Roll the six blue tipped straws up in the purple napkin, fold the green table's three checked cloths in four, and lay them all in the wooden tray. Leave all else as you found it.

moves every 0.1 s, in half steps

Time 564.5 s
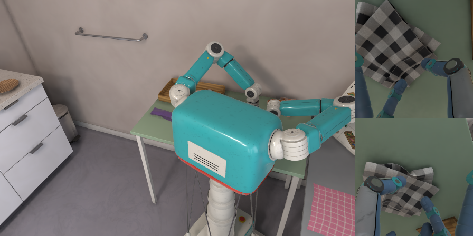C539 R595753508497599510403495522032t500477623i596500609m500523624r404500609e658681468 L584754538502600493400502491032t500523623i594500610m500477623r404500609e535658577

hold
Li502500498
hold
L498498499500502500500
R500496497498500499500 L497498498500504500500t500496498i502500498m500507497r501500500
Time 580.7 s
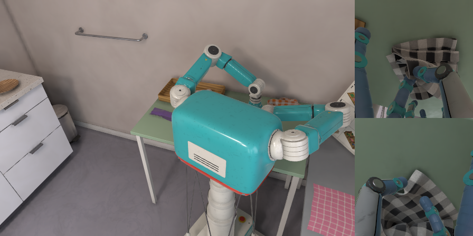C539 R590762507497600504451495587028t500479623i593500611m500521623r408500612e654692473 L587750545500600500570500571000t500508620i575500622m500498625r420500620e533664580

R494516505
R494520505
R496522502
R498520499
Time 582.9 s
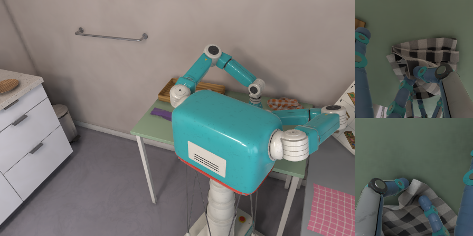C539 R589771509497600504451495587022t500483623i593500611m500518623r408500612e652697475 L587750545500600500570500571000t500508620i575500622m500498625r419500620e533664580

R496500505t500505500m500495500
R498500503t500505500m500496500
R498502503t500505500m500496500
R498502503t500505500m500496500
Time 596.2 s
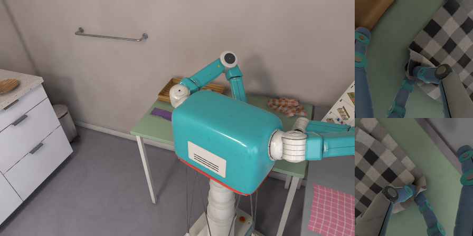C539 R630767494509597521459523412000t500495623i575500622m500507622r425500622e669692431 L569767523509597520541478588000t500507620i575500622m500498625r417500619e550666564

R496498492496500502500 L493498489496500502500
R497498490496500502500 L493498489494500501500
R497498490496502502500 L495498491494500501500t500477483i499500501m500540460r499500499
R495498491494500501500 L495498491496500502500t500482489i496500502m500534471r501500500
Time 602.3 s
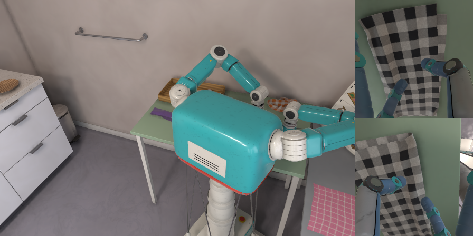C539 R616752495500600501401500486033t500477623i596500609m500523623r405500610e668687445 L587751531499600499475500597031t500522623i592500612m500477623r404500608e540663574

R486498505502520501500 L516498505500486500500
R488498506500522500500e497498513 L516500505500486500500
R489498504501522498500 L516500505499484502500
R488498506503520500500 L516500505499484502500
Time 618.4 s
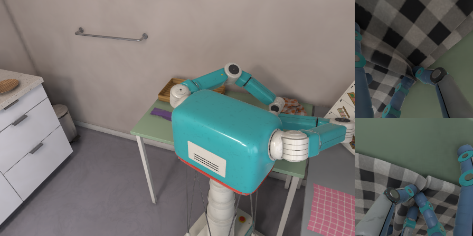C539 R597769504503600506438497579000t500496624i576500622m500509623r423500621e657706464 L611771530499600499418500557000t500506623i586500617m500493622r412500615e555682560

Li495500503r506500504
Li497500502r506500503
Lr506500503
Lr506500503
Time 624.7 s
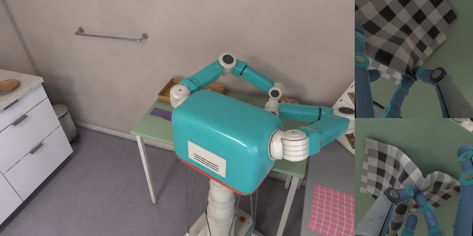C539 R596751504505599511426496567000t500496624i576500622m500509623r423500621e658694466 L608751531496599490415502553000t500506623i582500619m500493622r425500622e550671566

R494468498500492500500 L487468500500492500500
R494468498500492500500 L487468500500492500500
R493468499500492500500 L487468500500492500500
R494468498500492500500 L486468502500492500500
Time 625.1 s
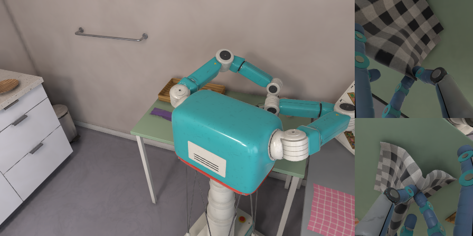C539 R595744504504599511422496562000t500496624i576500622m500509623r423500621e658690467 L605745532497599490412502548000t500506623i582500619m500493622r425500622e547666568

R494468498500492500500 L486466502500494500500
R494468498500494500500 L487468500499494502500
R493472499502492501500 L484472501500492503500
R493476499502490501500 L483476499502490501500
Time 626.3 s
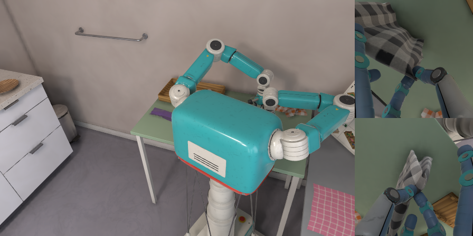C539 R590732504501599512410496543000t500496624i576500622m500509623r423500621e656682471 L593733533499599490404502527000t500506623i582500619m500493622r425500622e536653573

R491486498500488500500 L477486500500490500500
R491484498500490500500 L479486501500488500500
R490484500500490500500 L480486500500488500500
R490486500500488500500 L478484498500490500500
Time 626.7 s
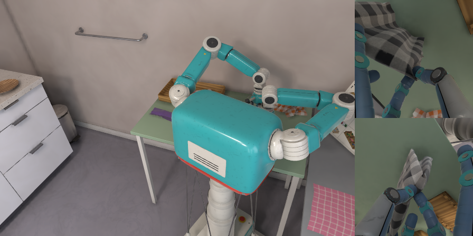C539 R588730504500599512407496536000t500496624i576500622m500509623r423500621e656680472 L589730534500599489402502519000t500506623i582500619m500493622r425500622e532650575

R488488499500488500500 L477486500500490500500
R488488499500488500500 L477488500499488502500
R488492499501490498500 L477492500499488502500
R487496500501490498500 L477494497500490500500
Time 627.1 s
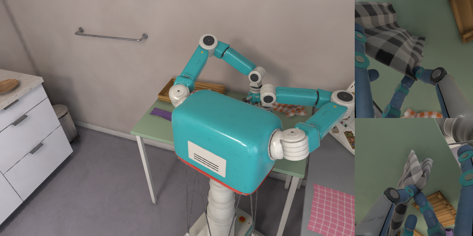C539 R586728504500599512404496528000t500496624i576500622m500509623r423500621e654679473 L585729534500599489401501511000t500506623i582500619m500493622r425500622e528648576

R487496500500488500500 L477496497500490500500
R487496500500488500500 L476498499500488500500
R487498500500490500500 L474498498502488501500e486484499
R487498500500490500500 L475496496500488500500e483482499
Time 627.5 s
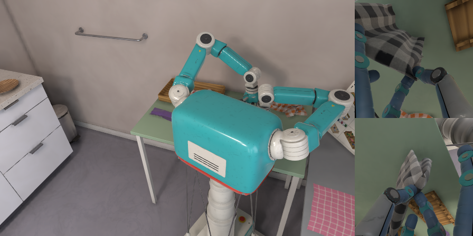C539 R583728505499599512402496519000t500496624i576500622m500509623r423500621e653679476 L579728534501599489400501502000t500506623i582500619m500493622r425500622e525645577

R488498499500488500500 L477496497500490500500
R487498500500488500500 L476498499500490500500
R487498500500490500500 L476498499500488500500
R487496500500488500500 L475498496500488500500
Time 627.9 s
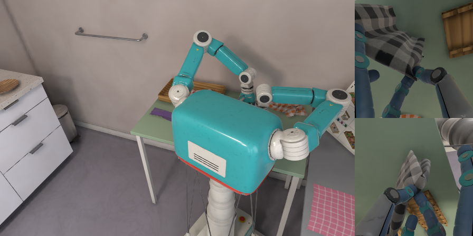C539 R580728505498599512401496511000t500496624i576500622m500509623r423500621e651679478 L574729534502599489400502493000t500506623i582500619m500493622r425500622e521642578

R486496499502488501500 L475498496500488500500
R486498499502490501500 L477498497500490500500
R488498499500490500500 L477498497500490500500
R490498500500490500500 L478496498500490500500
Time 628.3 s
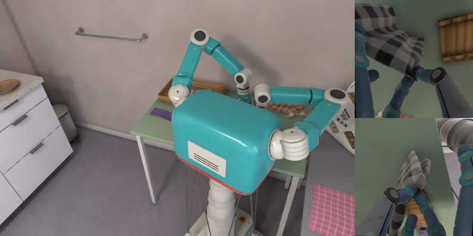C539 R578728505496599512400496502000t500496624i576500622m500509623r423500621e650679479 L569729533503599490401502485000t500506623i582500619m500493622r425500622e517641578

R493498499500494500500 L484496498502494501500
R496498499500496500500 L490498497502496501500
L494498498
R498496499
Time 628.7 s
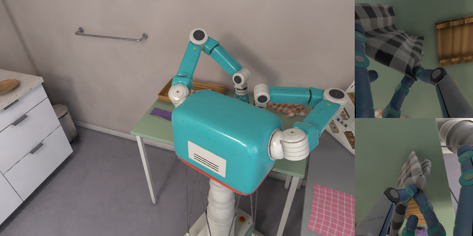C539 R577728505496599512400496500000t500496624i576500622m500509623r423500621e649680480 L567728533503599490402501483000t500506623i582500619m500493622r425500622e516640578

hold
R498498499
R498498499
hold
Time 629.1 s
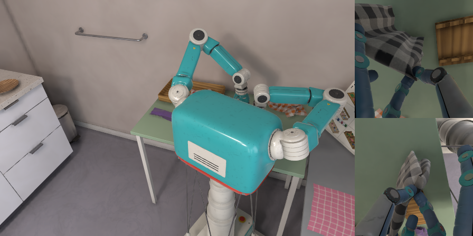C539 R577728505496599512400496500000t500496624i576500622m500509623r423500621e649680480 L567728533503599490402501483000t500506623i582500619m500493622r425500622e516640578

hold
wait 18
R500502500 L502502501
R503506500 L504506501
R506512502 L506512502
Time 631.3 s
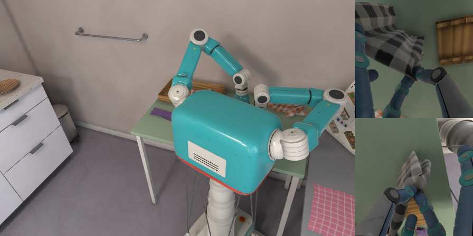C539 R577729505496599512400496500000t500496624i576500622m500509623r423500621e649680480 L568729534503599490402501483000t500506623i582500619m500493622r425500622e517640578

R509516502 L509516502499498502500
R509520502499498502500 L509520502
R510522503 L510520503
R513520503499500502500 L512518504
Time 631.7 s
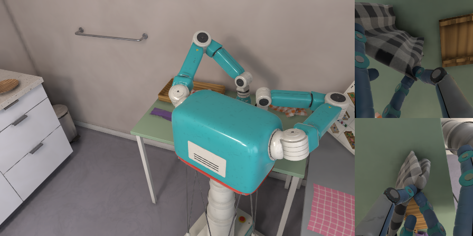C539 R579734506495599511400495499000t500496624i576500622m500509623r423500621e651684478 L570734534502599490402500482000t500506623i582500619m500493622r425500622e520643579

R515518504 L515518504499500502500
R516514505499500502500 L518514506498500503500
R521512506499500504500 L519512508498500503500e518510496
R522510507499500504500 L522508507499500504500e521512496
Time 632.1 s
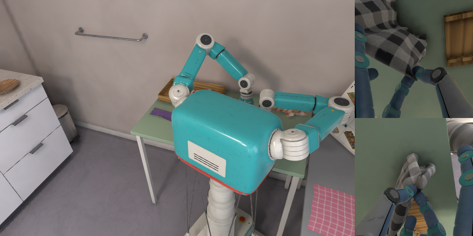C539 R584738508492599510400492499000t500496624i576500622m500509623r423500621e654687474 L574738536500599488402498482000t500506623i582500619m500493622r425500622e524647579

R524508506499500504500 L525506507499500504500e518516499
R524506508498500506500 L525506507499500504500
R524506508 L524506508499500504500
R524508508499500504500 L524508508498500503500
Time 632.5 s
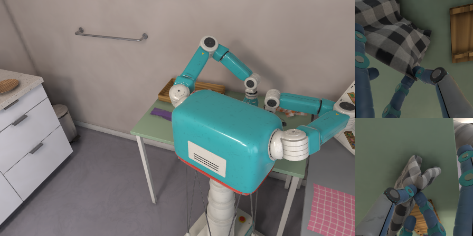C539 R589740510489599509401489499000t500496624i576500622m500509623r423500621e658689469 L580740538496599487402494482000t500506623i582500619m500493622r425500622e528650578

R522508507499500504500 L522508507498500503500
R522510507496500505500 L522510507499500504500
R521512506498500506500 L522512507499500504500
R521512506499500504500 L521512506499500504500
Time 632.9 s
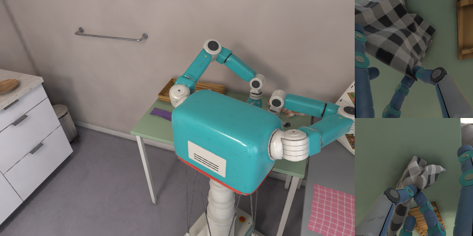C539 R594743511485599508401484500000t500496624i576500622m500509623r423500621e660692464 L585743539493599486402490482000t500506623i582500619m500493622r425500622e532655578

R521512506499500504500 L518512506498500506500
R521514506499500504500 L521514506
R521514506498500506500 L521514506499500504500
R519514505498500506500 L519514508498500506500
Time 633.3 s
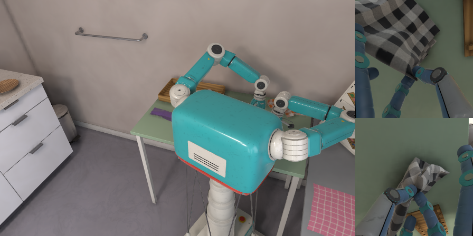C539 R599746513481598506402481500000t500496624i576500622m500509623r423500621e662694460 L590747541488598485403486483000t500506623i582500619m500493622r425500622e536660576

R518514506499500504500 L519514508498500506500
R518516506498500503500 L521514506499500504500
R521516506498500506500 L521514506499500504500
R519516505498500506500 L518516506499500504500
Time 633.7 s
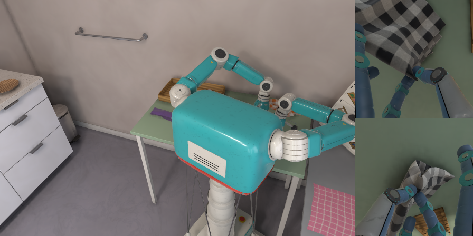C539 R604750514477597505403476500000t500496624i576500622m500509623r423500621e663697457 L594751543484597483403481483000t500506623i582500619m500493622r425500622e541666575

R519516505499500504500 L518516506499500504500
R518516506499500504500 L518516506498500506500e522522484
R516518505498500506500 L519518505498500506500
R516518505498500506500 L516518505499500504500
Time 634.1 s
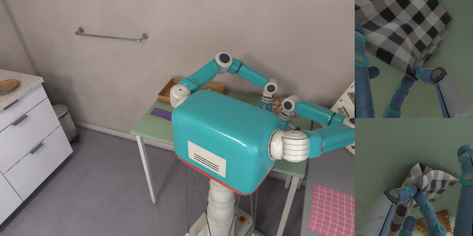C539 R608755516473596503404473501000t500496624i576500622m500509623r423500621e663700454 L598755544480596482404477483000t500506623i582500619m500493622r425500622e545671572

R515518504498500506500 L514520505499500504500
R512520504498500506500 L512520504498500506500
R513522503499500504500 L513520503498500506500
R512522501499500504500 L512522504498500506500
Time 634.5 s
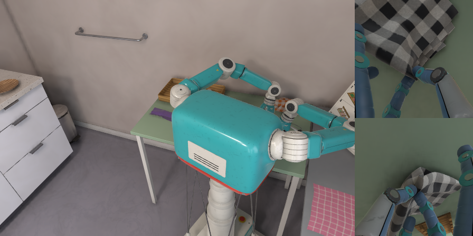C539 R610759517469595502405469501000t500496624i576500622m500509623r423500621e663703453 L601759545476595481405473484000t500506623i582500619m500493622r425500622e549678569

R510522503498500506500 L512522504
R510518503498500506500 L510520503498500503500
R510516503499500504500 L510516503499500504500
R508512503498500503500 L507512501499500504500
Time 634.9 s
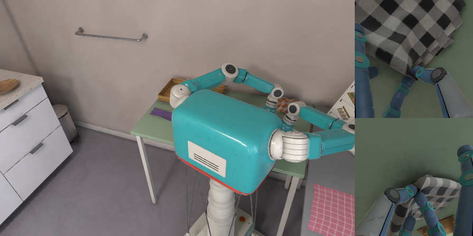C539 R613764518465594501406465501000t500496624i576500622m500509623r423500621e663706452 L603764546473594479406469484000t500506623i582500619m500493622r425500622e552685565

R504508501 L504508501m500539458
L502502501
hold
hold
hold
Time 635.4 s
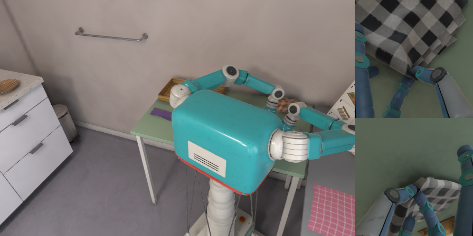C539 R614765518464593500407464502000t500496624i576500622m500509623r423500621e663707452 L604765546472594479406468484000t500506623i582500619m500493622r425500622e553687564

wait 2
Rt500533469
Rt500524479i504500498m500465468r496500498 L498498499t500477480i503500498m500532471r495500498
Rt500503493i512500493m500488489r490500494 Lt500496493i509500493m500509491r486500492
Rt500484499i516500490m500510499r484500489 Lt500513499i509500493m500488500
Rt500482500i511500493m500515500r486500490 Lt500516501i509500493m500483502r486500491
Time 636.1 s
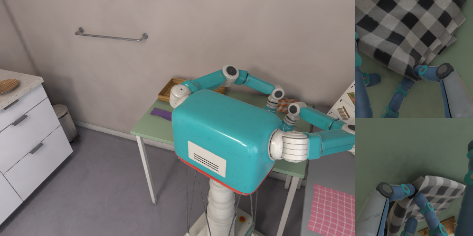C539 R614765518464593500407464502009t500488621i588500615m500511620r412500615e663707452 L604766546472594479406468484009t500513621i590500614m500490620r413500615e553687564

Rt500481502i510500492m500518503r490500492 Lt500517502i508500494m500481503r489500492
Rt500492501m500509502 Lt500507501m500490502
Rt500499501i505500496r497500498 Lt500501500m500497501
Rt500502500
Rm500499500
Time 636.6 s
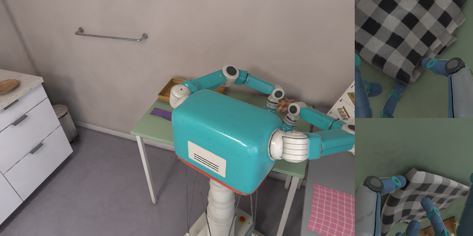C539 R614765518464593500407464502033t500477623i597500608m500523623r403500608e663707452 L604766546472594479406468484033t500523623i596500608m500477623r404500609e553687564

Lt500499500
hold
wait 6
R506496502 L506494502
R513492503 L512492504
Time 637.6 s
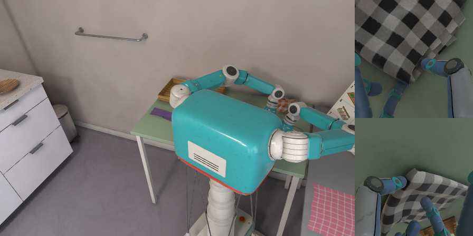C539 R614765518464593500407464502032t500477623i596500608m500522623r404500608e663707452 L605765547472594479406468484032t500523623i596500609m500477623r404500609e553687563

R519488505 L519488505
R522482504 L522484507
R521474499498502496500 L519478505505498496500
R519466489497502490500 L512472501509498495500
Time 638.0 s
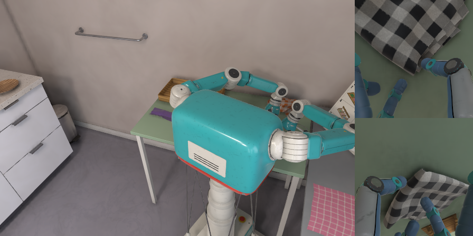C539 R619762519465594500406465502032t500477623i596500608m500522623r404500608e663704451 L609763548473594480406469483032t500523623i596500609m500477623r404500609e555688560

R512460484496502489500e510462497 L506468502512498491500e496460505
R512458481494502488500 L504468501512498491500
R512460481494500488500 L504468501512498491500
R510460480494502488500 L503470500512500491500
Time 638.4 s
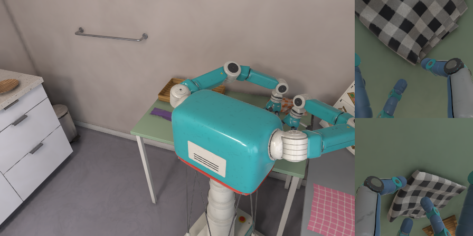C539 R622754515474596496404474504032t500477623i596500608m500522623r404500608e665697450 L611756548479597488405477480032t500523623i596500609m500477623r404500609e554679561

R510460477496504489500 L502470497511498493500
R510464475497504490500 L502476494508498493500
R509468472499508492500 L503484490506498495500
R509470466499512492500 L501490486504496495500
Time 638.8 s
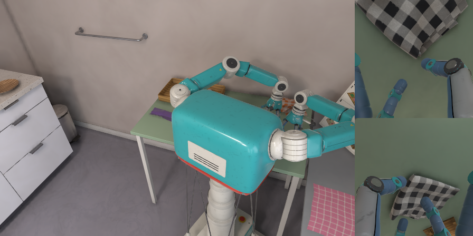C539 R625746510481598495402482509032t500477623i596500608m500522623r404500608e667691447 L612752548484599494404483477032t500523623i596500609m500477623r404500609e553673562

R507472465501512493500 L499494484502496497500
R507472465501512493500 L499494484501496496500
R508472463501514493500 L499494482501496496500
R508472463501514493500 L499494484502496497500
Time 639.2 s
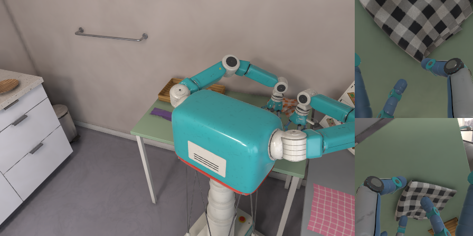C539 R626741503486599497402487518032t500477623i596500608m500522623r404500608e669686439 L612751545487599495404486474032t500523623i596500609m500477623r404500609e553671562

R507472462501512493500 L499494484502498497500
R507472462501512493500 L499496484501496496500
R507474465501514493500 L501494483501496496500
R507474465501514493500 L501494483502496497500
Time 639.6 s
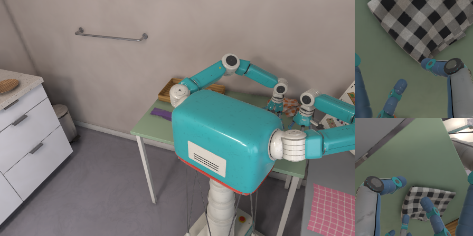C539 R629735494492600499405493529032t500477623i596500608m500522623r404500608e669681432 L612750541490599496405490471032t500523623i596500609m500477623r404500609e553669561

R508472463501512493500 L499494484502496497500e502484491
R508472463501512493500 L499496484501496496500
R506474466502512494500 L499494484501498496500
R505478471502512494500 L500496487502498497500
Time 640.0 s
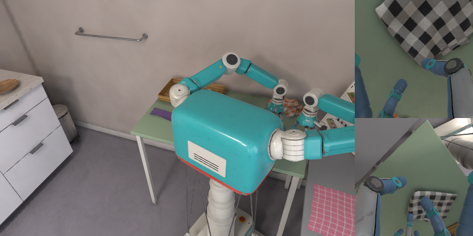C539 R630730487497600500407497537032t500477623i596500608m500522623r404500608e669676424 L613750538493600497405492469032t500523623i596500609m500477623r404500609e553666560

R506482476501508496500 L500496490502498497500
R503488482500506497500 L499496492501498498500
R501492493
hold
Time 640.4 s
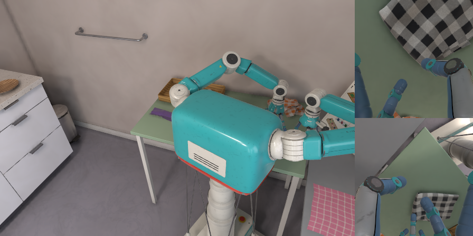C539 R631727483500600501410499543032t500477623i596500608m500522623r404500608e668674420 L613749536495600498406494467032t500523623i596500609m500477623r404500609e553665559

hold
hold
L498504496500502500500m500501500
L499512494t500496499m500507498r501500500
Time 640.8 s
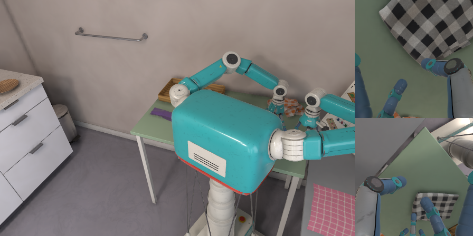C539 R631727483500600501409499542032t500477623i596500608m500522623r404500608e668674420 L613750536495600498406494468032t500523623i596500609m500477623r404500609e553666559

R500498497 L499522492500504500500t500498500m500502500r500500499
L500528490500506500500t500495498i499500501m500508497r501500501
L500532487500508500500t500501501i500500499m500498501r499500499
L500534487500508500500m500498501
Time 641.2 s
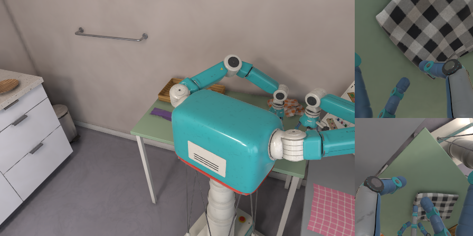C539 R631727483500600501409499542032t500477623i596500608m500522623r404500608e668674420 L613756534494600498404494472023t500519622i596500609m500483622r404500609e555670558

L501536488500506500500
L500536490500504500500i502500498
L498534493500504500500i502500498
L500530497i502500498e506514489
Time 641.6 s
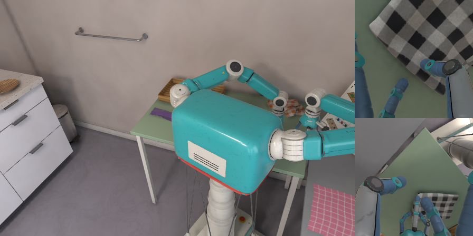C539 R631727483500600501409499542032t500477623i596500608m500522623r404500608e668674420 L613765532494600498403494476028t500521623i593500611m500480623r404500608e557676556

L500522497e507510491
L500514497i502500498e501514498
L498508499i502500498e500508500
Li502500498e501502498
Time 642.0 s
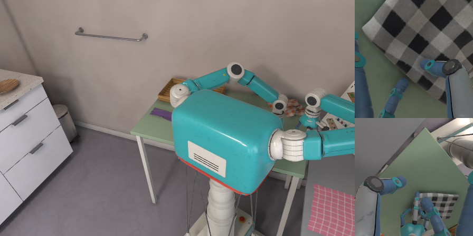C539 R631727483500600501409499542032t500477623i596500608m500522623r404500608e668674420 L613769532494600498403494476028t500521623i592500612m500480623r404500608e558679555

R498498499 Li504500496
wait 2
L498498499
L498500499
L498504499
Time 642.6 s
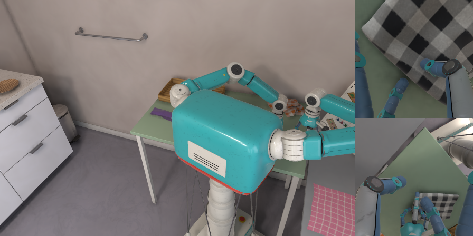C539 R631727483500600501409499542032t500477623i596500608m500522623r404500608e668674420 L613769532494600498403494476028t500521623i592500612m500480623r404500608e558679555

L498504499
L498502499
L498502499
L498502499
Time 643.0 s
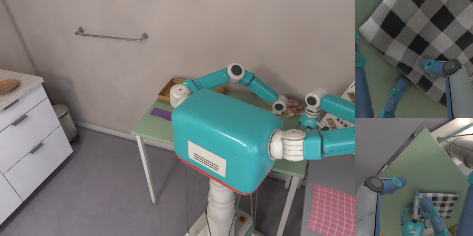C539 R631727483500600501409499542032t500477623i596500608m500522623r404500608e668674420 L613770532494600498403494476028t500521623i592500612m500480623r404500608e558680555

L498502499
L498502499
L498502499
hold
Lm500499500
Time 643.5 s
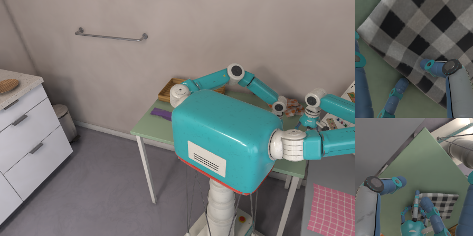C539 R631727483500600501409499542032t500477623i596500608m500522623r404500608e668674420 L613771532494600498403494476027t500521623i592500612m500480623r404500608e558680555

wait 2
Lt500495500m500504500
L494500498
L492500497t500495500m500505500
L491500498t500495500m500505500
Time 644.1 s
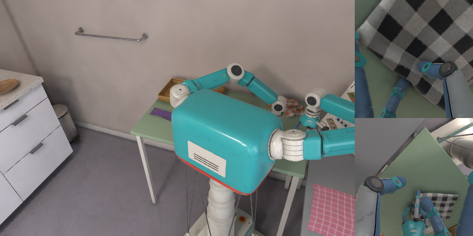C539 R631727483500600501409499542032t500477623i596500608m500522623r404500608e668674420 L612771532494600498403494476020t500516623i592500612m500483623r404500608e558680555

L491502498t500495500m500505500
L491502498t500495500m500506500
L492502497t500495500m500506500
Lt500495500m500507499
